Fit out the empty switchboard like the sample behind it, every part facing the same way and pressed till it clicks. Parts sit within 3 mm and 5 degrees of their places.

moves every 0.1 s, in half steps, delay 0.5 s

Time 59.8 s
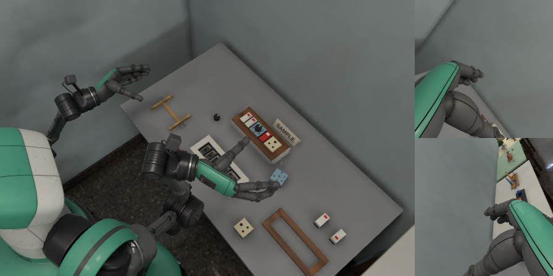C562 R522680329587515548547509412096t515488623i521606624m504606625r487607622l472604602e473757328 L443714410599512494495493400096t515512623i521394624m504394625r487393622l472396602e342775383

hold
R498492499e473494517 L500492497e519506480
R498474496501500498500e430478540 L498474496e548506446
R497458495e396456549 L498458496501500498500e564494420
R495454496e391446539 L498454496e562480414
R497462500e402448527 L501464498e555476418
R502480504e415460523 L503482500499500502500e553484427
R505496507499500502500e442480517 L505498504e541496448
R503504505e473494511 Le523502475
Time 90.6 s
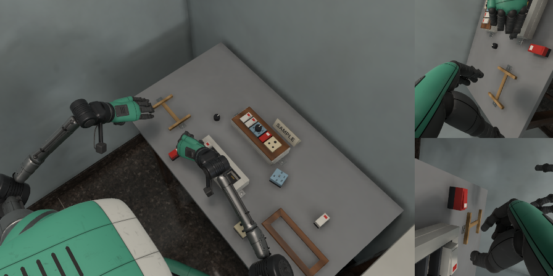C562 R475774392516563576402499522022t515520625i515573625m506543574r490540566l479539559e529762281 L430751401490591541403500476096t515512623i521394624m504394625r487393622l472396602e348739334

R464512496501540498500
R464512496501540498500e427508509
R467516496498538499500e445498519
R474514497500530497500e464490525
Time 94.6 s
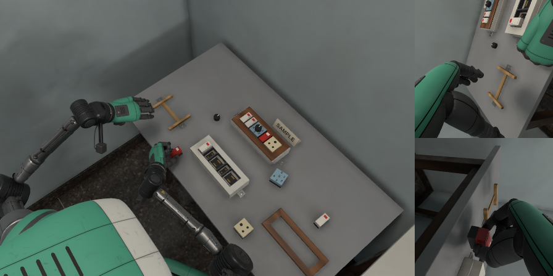C562 R461783387561563548438500578005t515533624i517564626m507543569r490540561l479540555e509765288 L430752401490591541403500476096t515512623i521394624m504394625r487393622l472396602e348739334

R599500463m500501498r499501499l500501499
R595514465
R585530467498502499500
R564538473m500501499r500501499
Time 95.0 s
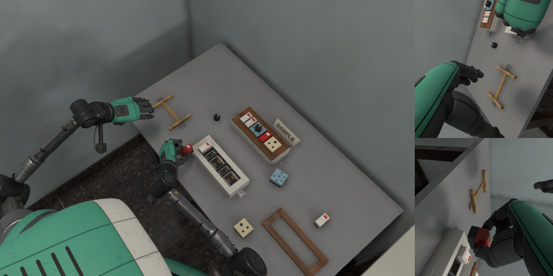C562 R475771381560563549437500578006t515533624i516564625m507544566r490541558l479540553e522765283 L430752401490591541403500476096t515512623i521394624m504394625r487393622l472396602e348739334

R541542482 L500500500
R521530491
R507516498
hold
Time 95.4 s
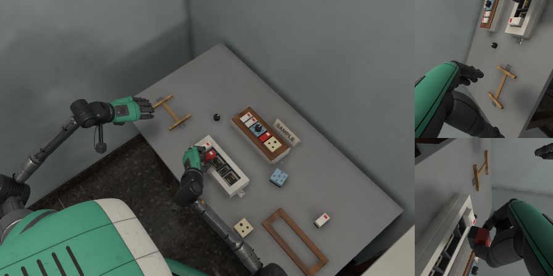C562 R494772373561563549437500578006t515533624i516564625m507544563r490542557l478542552e536763271 L430752401490591541403500476096t515512623i521394624m504394625r487393622l472396602e348739334

hold
hold
R503498500501500508500
R504496501501500514500
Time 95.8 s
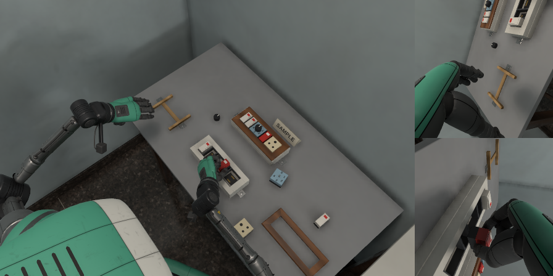C562 R502779370561563548438501578007t515533624i516564625m507545563r490542556l478542551e540763264 L430752401490591541403500476096t515512623i521394624m504394625r487393622l472396602e348740334

R506496502497500516500
R503498503493500515500
R502504501
R500506500
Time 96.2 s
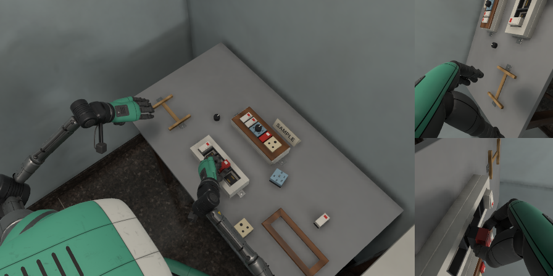C562 R502779370560564548438500578007t515533624i516564625m507545563r490542556l478542551e540763264 L430752401490591541403500476096t515512623i521394624m504394625r487393622l472396602e348740334

R502506501
R503504503
R503504503
R504504501
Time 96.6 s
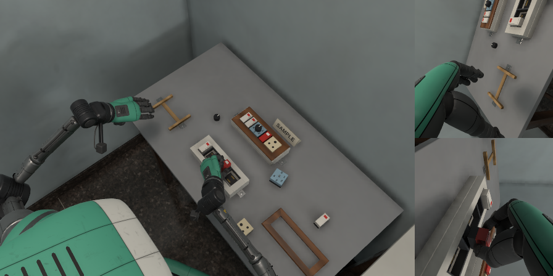C562 R503779370554571546438496578007t515533624i516564625m507545563r490542556l478542551e541762264 L430752401490591541403500476096t515512623i521394624m504394625r487393622l472396602e348740334

R501506498503500497500
R498506496506500492500
R495508496509500489500
R495508496510500488500
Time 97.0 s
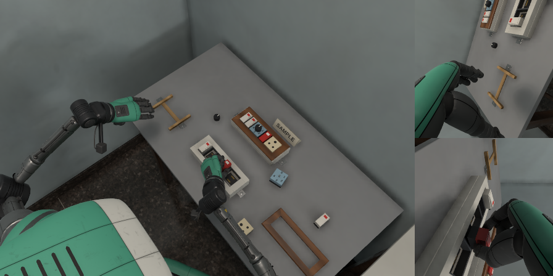C562 R503780371554571546438496578007t515533624i516564625m507545563r490542556l478542551e541762264 L430752401490591541403500476096t515512623i521394624m504394625r487393622l472396602e348740334

R497512497506500490500
R498514499504500493500t503520493r500501499l500500499
R500518500
R501522498
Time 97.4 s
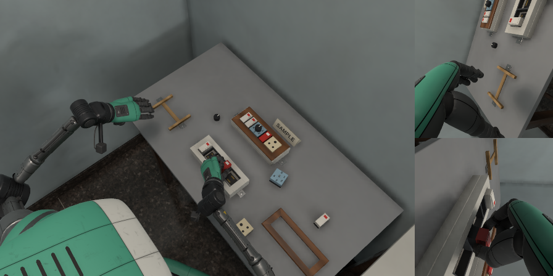C562 R503781370556567548438496578007t515533624i516564625m507545563r490542556l478542551e540763262 L430752401490591541403500476096t515512623i521394624m504394625r487393622l472396602e348740334

hold
R503512500
hold
Rt506520493
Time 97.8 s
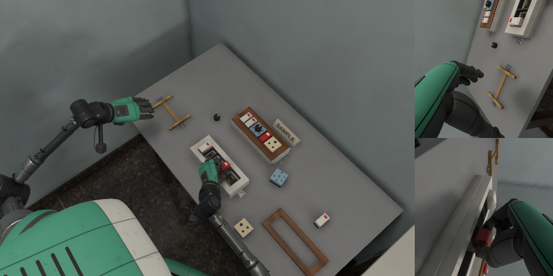C562 R502783370560562551438496578006t514533624i515564625m507545563r490543556l478542551e539764261 L430752401490591541403500476096t515512623i521394624m504394625r487393622l472396602e348740334

hold
R503508500t503510497i502489497
R501500498500500500500t499500500i500499500
R500496500t500499500i500501500
R500494500t500498500i500501500
R500486500t500498500i500501500
R501476498498498499500t500498500i500502500
R501468498497500497500t500492500i500507500m500499504r500498504l500499503
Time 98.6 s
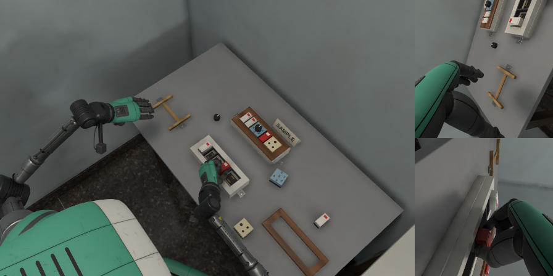C562 R502784370560561551438496578007t514533624i515565625m507545563r490543555l478542550e539765261 L430752401490591541403500476096t515512623i521394624m504394625r487393622l472396602e348740334

R503464497493500496500t501492500m500498507r500499503
R503460497490500494500i500504499m500498507r500498507l501498506
R506462492489500491500i500499500m500499507r500499504l501499503
R510472485489502491500t501499500
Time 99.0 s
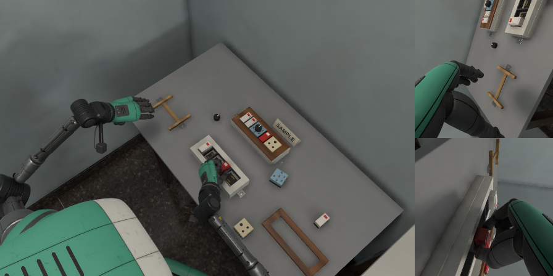C562 R502782370560561551438496578011t513530624i515567626m507545563r490543555l478542550e539764261 L430752401490591541403500476096t515512623i521394624m504394625r487393622l472396602e348740334

R515490479490502494500i500499500m500501504r500500502l500500502
R514506480491500495500
R512516486494500495500r500500502
R504522493495500496500r500500502l500500502
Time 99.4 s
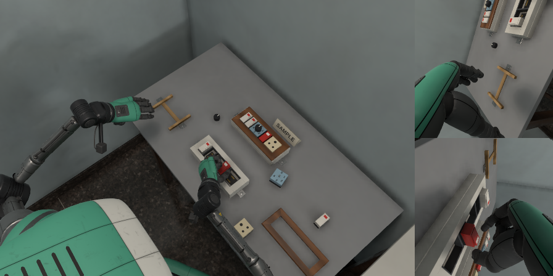C562 R503775369562562548437502578020t514523624i515573625m507543570r490541561l478540555e540762265 L430752401490591541403500476096t515512623i521394624m504394625r487393622l472396602e348740334

R501522498r500500502
R500520500
R501518498l501500501
R503522497
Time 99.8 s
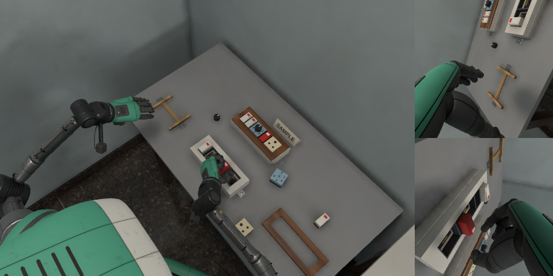C562 R505773365565562544438510578020t515522624i515572625m507544574r490541563l478539557e542761265 L430752401490591541403500476096t515512623i521394624m504394625r487393622l472396602e348740334

R503528497i501501501r500499501e502498494
R503534497
R503540497
R504544495i501504501
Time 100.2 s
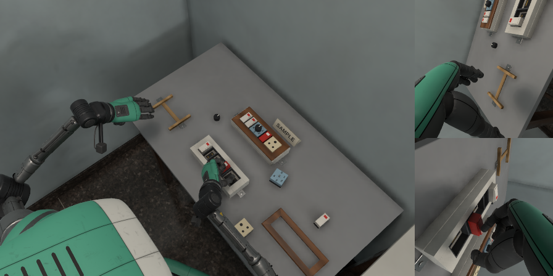C562 R505777365566561544438511578020t515522624i514571625m507544574r490541565l478539559e542762264 L430752401490591541403500476096t515512623i521394624m504394625r487393622l472396602e348739334

hold
Ri502504501
hold
hold
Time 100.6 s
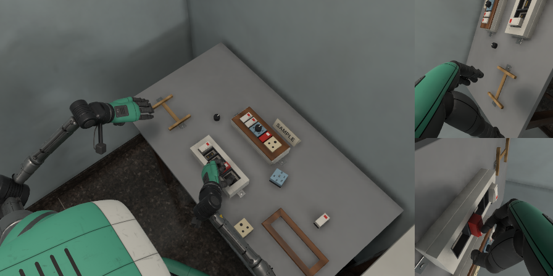C562 R506777365566560546438509578019t515522624i514569625m507544574r490540566l479539560e542761262 L430752401490591541403500476096t515512623i521394624m504394625r487393622l472396602e348739334

R512502495494506501500t500494500i502512501
R521474491499514502500t500488500i503519501
R539462488502524501500i504520500
R549464481502532501500i501509500
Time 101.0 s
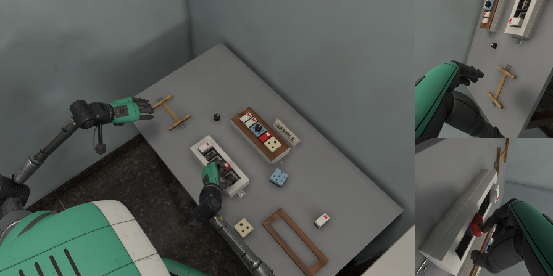C562 R506779365566560546438508578020t515522624i514570625m507544574r490540566l479539560e542762262 L430752401490591541403500476096t515512623i521394624m504394625r487393622l472396602e348739334

R559478473499538502500i498498499
R563486472499540502500i497494500
R564494473500540503500i498495500
R564496473502540501500
R564498473502540501500
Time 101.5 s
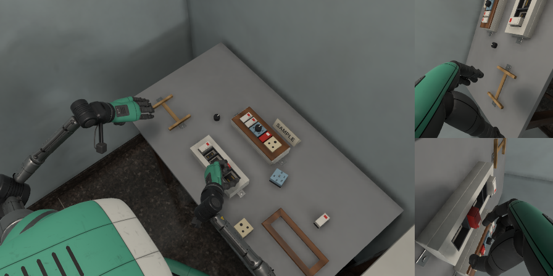C562 R511774363570560539447507585040t515512624i517590626m507544574r490540566l479539560e543762261 L430752402490591541403500476096t515512623i521394624m504394625r487393622l472396602e348739334

R564500473502540501500i500499500e505498494
R567502473502540501500
R567504473502540501500
R564504473502540501500
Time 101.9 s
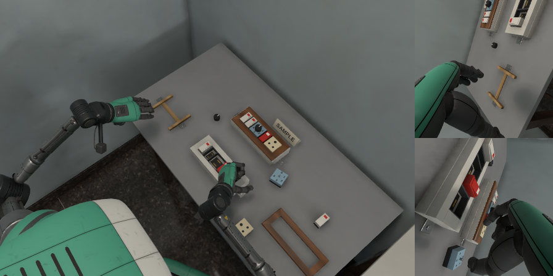C562 R523772356576562519471505596039t515510624i515585625m507544574r490540566l479539560e543762259 L430752401490591541403500476096t515512623i521394624m504394625r487393622l472396602e348739334

R564506473502540501500
R564508473502538501500
R567508473502538501500
R567508473502540501500
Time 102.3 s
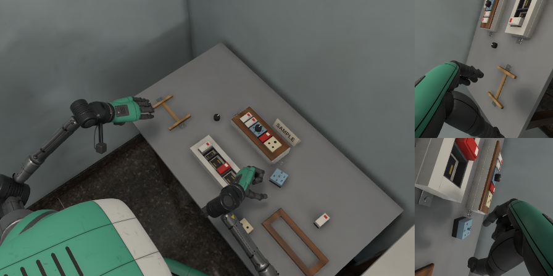C562 R537772350578563499498504600038t515510624i515584625m507544574r490540566l479539560e543762258 L430752401490591541403500476096t515512623i521394624m504394625r487393622l472396602e348739334

R567508473502540501500
R566510474503540500500
R567512473501538498500
R567514473501538498500e506494505
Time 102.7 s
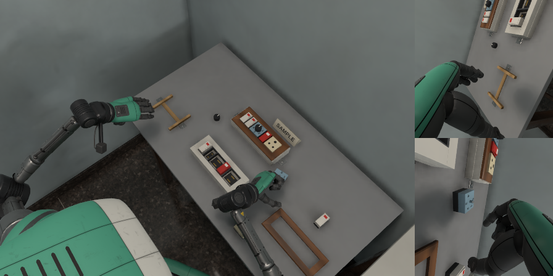C562 R550773344574564479525503597038t515510624i515584625m507544574r490540566l479539560e543762256 L430752401490591541403500476096t515512623i521394624m504394625r487393622l472396602e348739334

R566514471503538500500
R563514475503538500500
R557516475503534500500
R547514482503526500500
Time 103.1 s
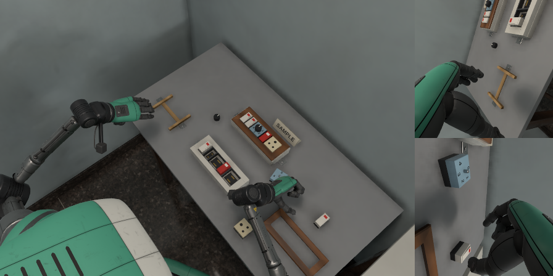C562 R563775338565566461550502586038t515510624i515584625m507544574r490540566l479539560e543762257 L430752401490591541403500476096t515512623i521394624m504394625r487393622l472396602e348739334

R534512484500516500500
R519508493500508500500
hold
R500500500
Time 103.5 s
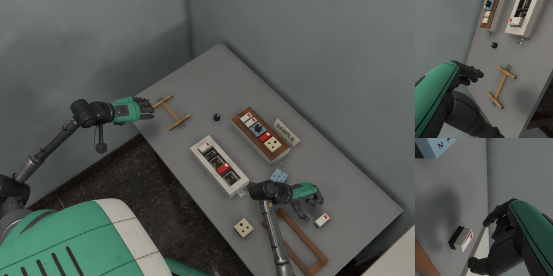C562 R576779332552567446571501570038t515510624i515584625m507544574r490540566l479539560e544761258 L430752401490591541403500476096t515512623i521394624m504394625r487393622l472396602e348739334

hold
hold
R498512499
R497526497
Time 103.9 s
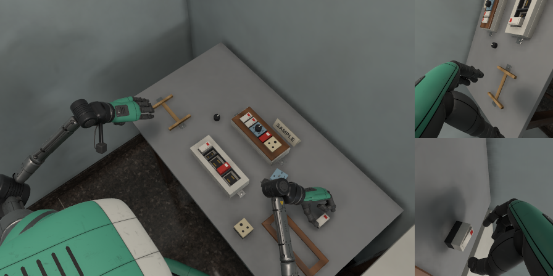C562 R581781329546567442578501562038t515510624i515584625m507544574r490540566l479539560e544761258 L430752401490591541403500476096t515512623i521394624m504394625r487393622l472396602e348739334

R496534499
R497532500
R498526499
R500520500
R500512500
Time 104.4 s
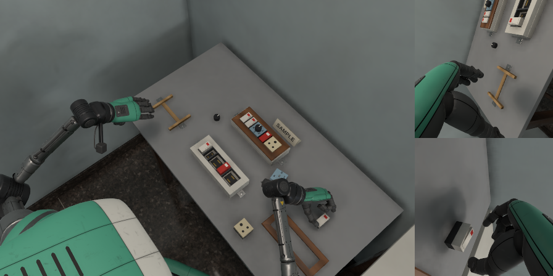C562 R581782329546567442578500562038t515510624i515584625m507544574r490540566l479539560e543762257 L430752401490591541403500476096t515512623i521394624m504394625r487393622l472396602e348739334

R500504500
hold
hold
Rt500505500i500495500
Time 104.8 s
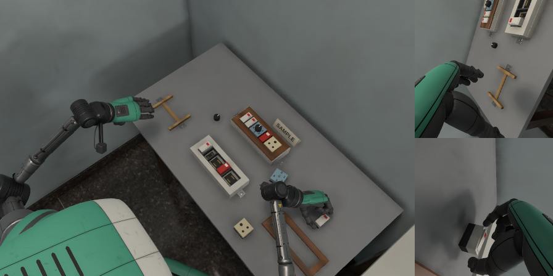C562 R581788329546567442578500562038t515510624i515584625m507544574r490540566l479539560e542763257 L430752401490591541403500476096t515512623i521394624m504394625r487393622l472396602e348739334

hold
Ri500495500
Rt500504500i500495500
Rt500504500i500495500
Ri500495500
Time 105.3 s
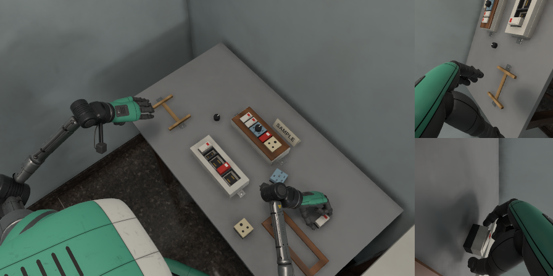C562 R581789329546567442578500562038t515510624i515584625m507544574r490540566l479539560e542763257 L430752401490591541403500476096t515512623i521394624m504394625r487393622l472396602e348739334

Rt500504500i500494500
Ri501496499
Rt501511499i502488498m500500497r500500498l500500498
Rt502520496i503481495r500500497
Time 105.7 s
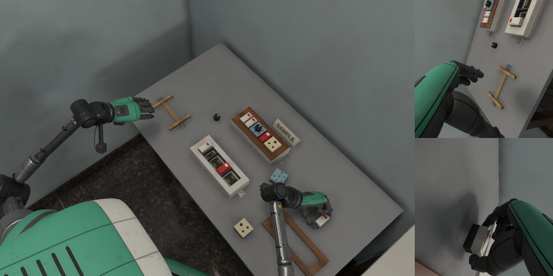C562 R581789329546567442578500562028t515517624i515576626m507544574r490540566l479539560e542763257 L430752401490591541403500476096t515512623i521394624m504394625r487393622l472396602e348739334

Rt502522495i502480495m500500497l501500497
Rt502523495i502479495m500500497r500500497
Rm500500497r500500497l501500498
Rm500500497r500500497l500500498
